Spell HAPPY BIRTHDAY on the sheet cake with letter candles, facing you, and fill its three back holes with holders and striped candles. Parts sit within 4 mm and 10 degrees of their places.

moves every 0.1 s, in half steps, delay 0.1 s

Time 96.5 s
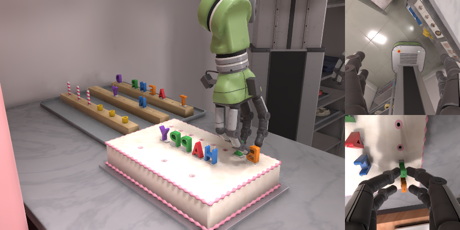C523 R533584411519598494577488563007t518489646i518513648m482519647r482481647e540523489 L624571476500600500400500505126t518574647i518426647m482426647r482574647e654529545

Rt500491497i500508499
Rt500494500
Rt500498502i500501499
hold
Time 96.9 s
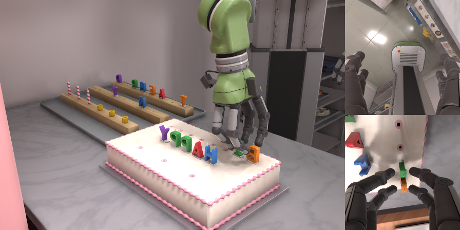C523 R533584411519598494577488563025t518479645i518520647m482519647r482481647e540523489 L624571476500600500400500505126t518574647i518426647m482426647r482574647e654529545

Rt500502501
hold
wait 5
R503496503
hold
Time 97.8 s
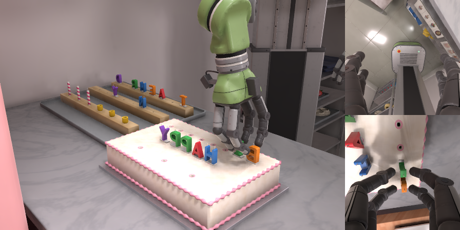C523 R533584411519598494577488563023t518481646i518520647m482519647r482481647e540523489 L624571476500600500400500505126t518574647i518426647m482426647r482574647e654529545

hold
R501494504
R497472513
R490452526
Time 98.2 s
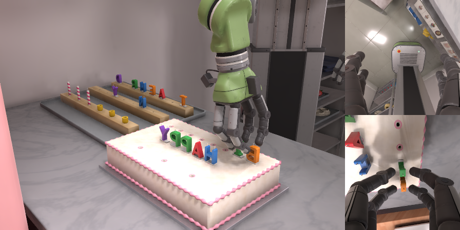C523 R532582411519598494577489563023t518481646i518520647m482519647r482481647e540524490 L624571476500600500400500505126t518574647i518426647m482426647r482574647e654529545

R475460557
R462480589500498503500
R456494604
R454498608
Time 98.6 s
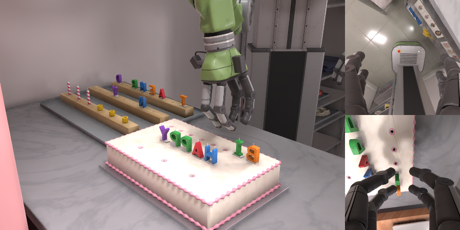C523 R525576427518598493577491563023t518481646i518520647m482519647r482481647e539534502 L624571476500600500400500505126t518574647i518426647m482426647r482574647e654529545

R454500608503500503500
R456502604
R456502604503498503500
R454500605
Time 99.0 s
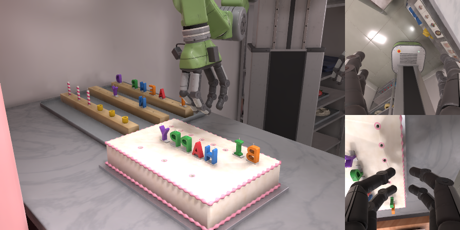C523 R515577449516598493577492564023t518481646i518520647m482519647r482481647e538540518 L624571476500600500400500505126t518574647i518426647m482426647r482574647e654529544

R455500606503498503500
R457500608
R457500608503500503500
R455500606503500503500
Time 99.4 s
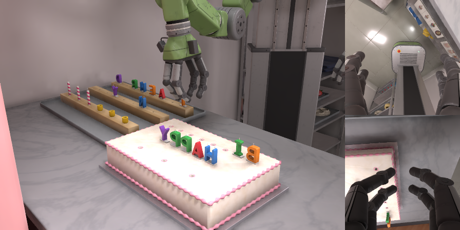C523 R505576471514599493577494564023t518481646i518520647m482519647r482481647e541541533 L624571476500600500400500505126t518574647i518426647m482426647r482574647e654529544

R455502606
R455504606503498503500
R457504608
R458504607503498503500
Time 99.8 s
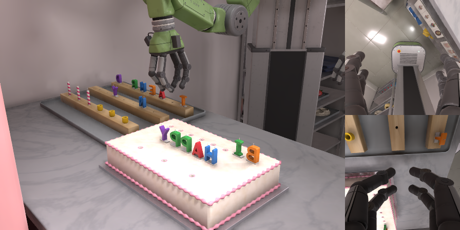C523 R495577493512599493576495564023t518481646i518520647m482519647r482481647e544539544 L624571476500600500400500505126t518574647i518426647m482426647r482574647e654529544

R458506607503500503500
R457508608501500504500
R457508608
R458508610503498503500
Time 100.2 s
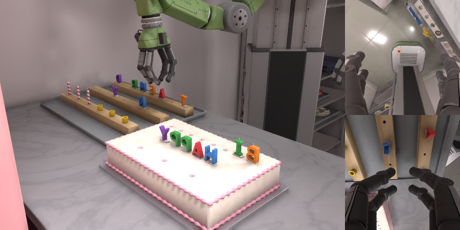C523 R485578515510599492577497564023t518481646i518520647m482519647r482481647e546538550 L624571476500600500400500505126t518574647i518426647m482426647r482574647e654529544

R460508608503498503500
R458506607501500504500
R457506608501500504500
R460508608
